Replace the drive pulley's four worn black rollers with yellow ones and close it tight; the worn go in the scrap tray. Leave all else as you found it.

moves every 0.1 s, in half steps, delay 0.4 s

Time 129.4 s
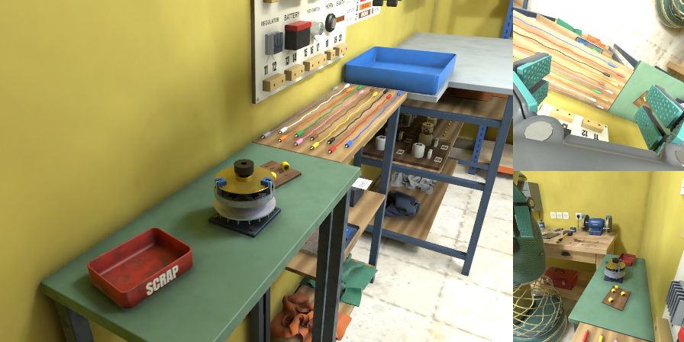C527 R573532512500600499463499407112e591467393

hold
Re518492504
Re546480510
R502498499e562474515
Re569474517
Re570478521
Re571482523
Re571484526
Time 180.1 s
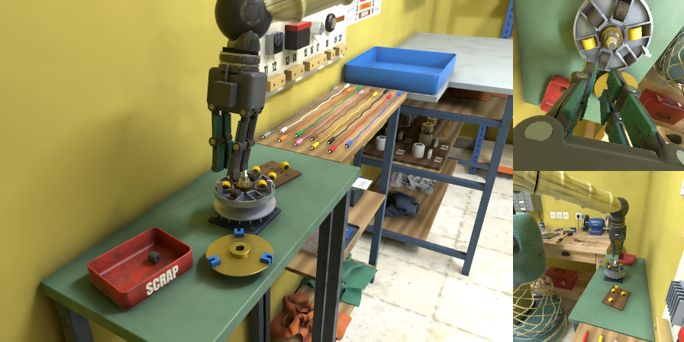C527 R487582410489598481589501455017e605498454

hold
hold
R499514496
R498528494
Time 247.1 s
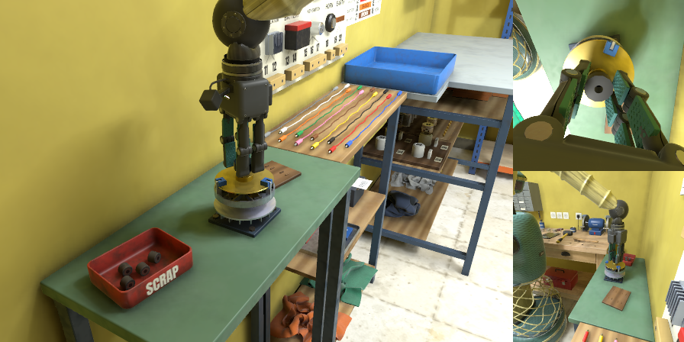C527 R491585418500600500449500586032e592466392

R500500500501406502500
R501500502500390500500
R502500499502384499500e524528598
R499500498502382499500
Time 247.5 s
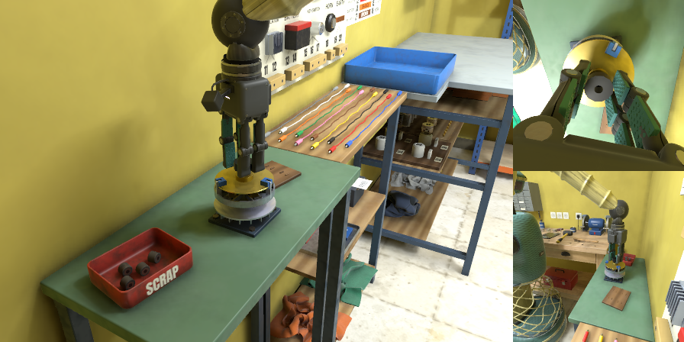C527 R491585418500600500430500571044e593466397

R500500500500384500500e520540594
R500500500500384500500
R500500500500384500500e514546583
R500500500502384499500
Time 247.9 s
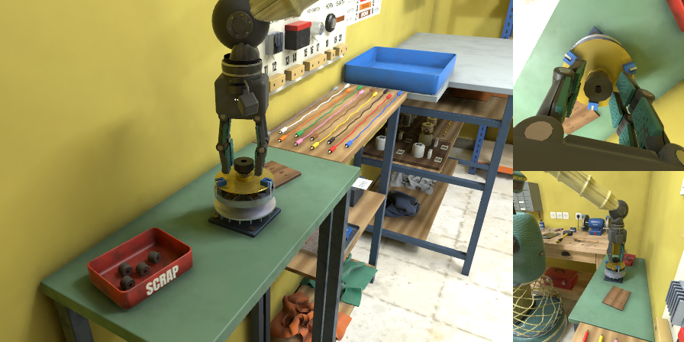C527 R491585418500600501400500492043e599472417

R500500500502384499500e507552573
R500500497500384500500
R500502500499386498500
R500500500502388499500e501550553
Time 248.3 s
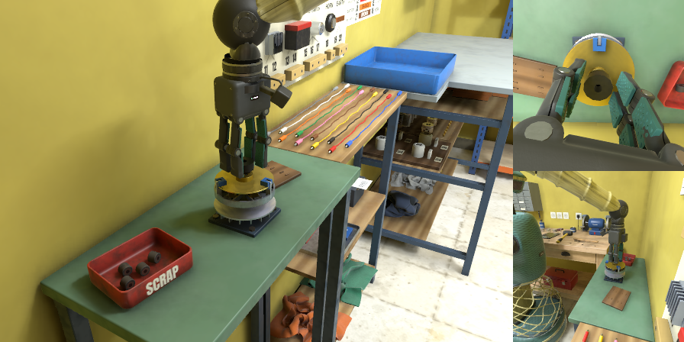C527 R491585418500600501444500417043e602482435

R499500498500388500500
R499500498500388500500e499548544
R500500500500390500500
R500500497502394499500e499544534
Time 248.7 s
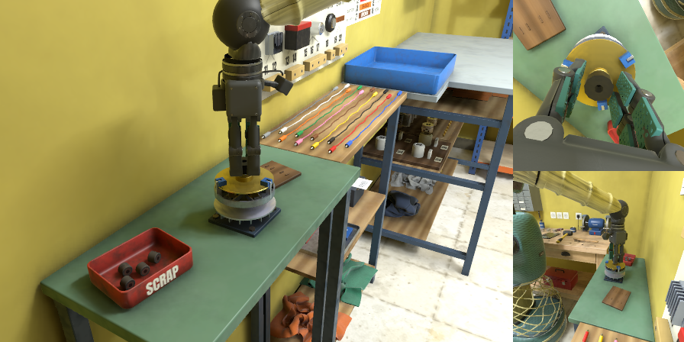C527 R491585418500600501528501404043e603493449

R500500497502394499500
R500502500500394500500
R500500500500392500500e497540528
R500500500500392500500
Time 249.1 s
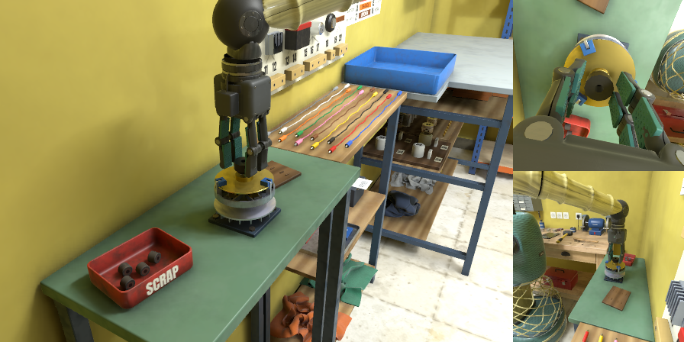C527 R491585419500600500586500448043e603500455

R499500498500394500500e495536522
R500500497500396500500
R500500500502402499500e495530517
R500500500502438499500
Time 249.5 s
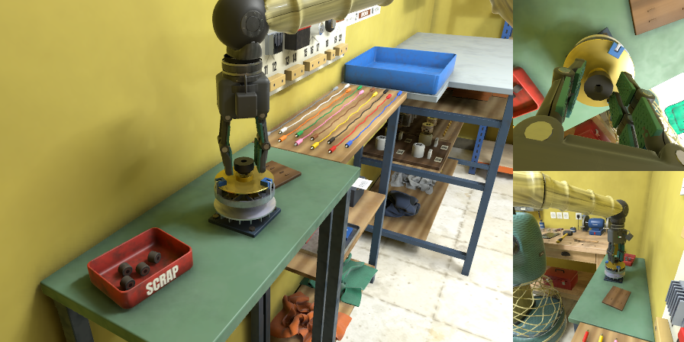C527 R491585418500600500596500527043e603509462

R500500500500480500500
hold
hold
R499500498500524500460
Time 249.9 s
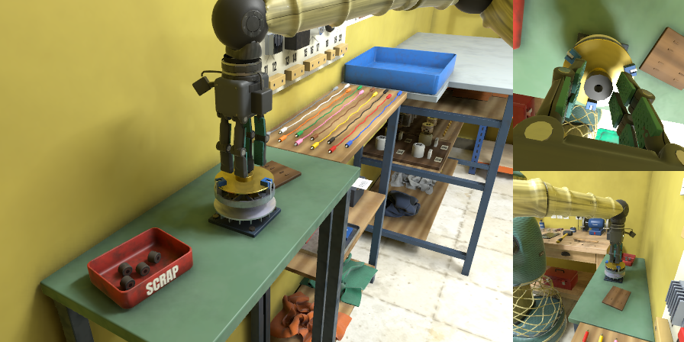C527 R491585419500600500550499586043e601517466

R499500498500552500460
R500498497500578500460e503478488
R500500497500596500468
R499500498498606501500e505468481
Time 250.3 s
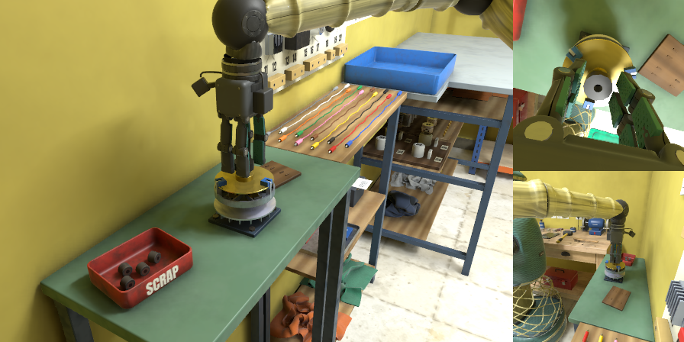C527 R491585419500600500551500586043e601517466

R499500498500606500500
R499498498500604500500e503466478
R499498498501604502500
R499498498500606500500e503462472
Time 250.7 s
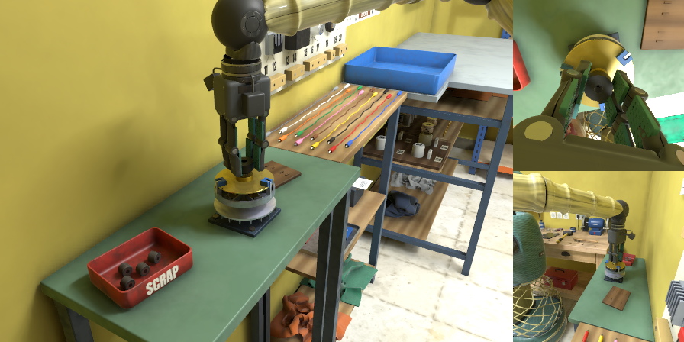C527 R491585418500600500592500538031e602512463

R499498498498608501500
R499498498501608502500e503456465
R499498498501608502500
R499498498500610500500e501454456
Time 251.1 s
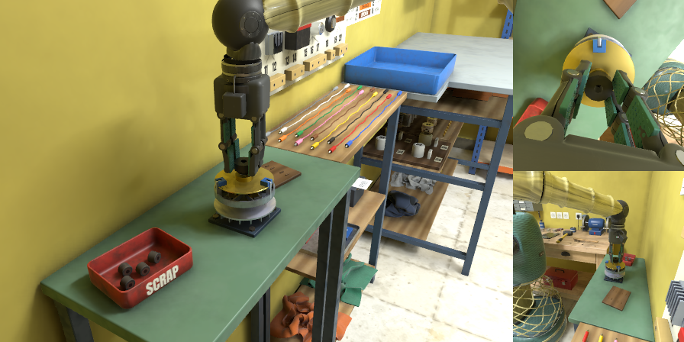C527 R492585418501600500587500451031e603503457

R499498498500610500500
R499498498500610500500e499452447
R499498498500612500500
R499498498500612500500e495452438
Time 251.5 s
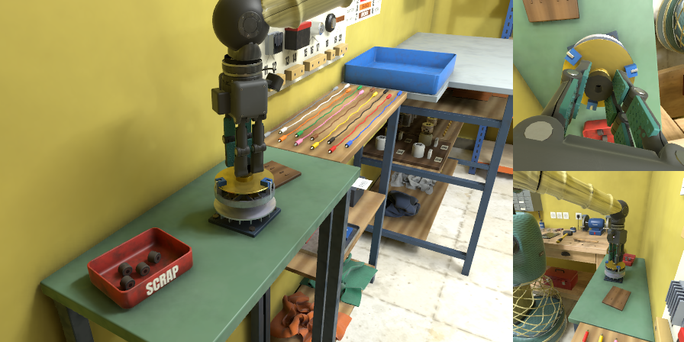C527 R492585418500600500533500405031e603495451

R499498498500610500500
R499498498500612503500e492454428
R499498498500610503500
R499498498498610501500e485460420
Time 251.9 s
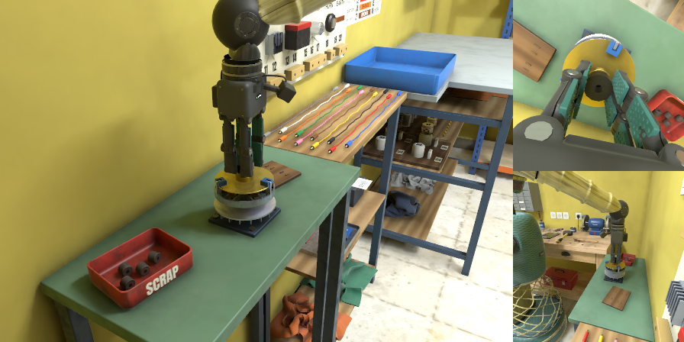C527 R492585418501600500442500419031e602482436

R499498498500610500500e484464418
R499498498501612502500
R499498498501610502500e480470406
R499498498501610502500
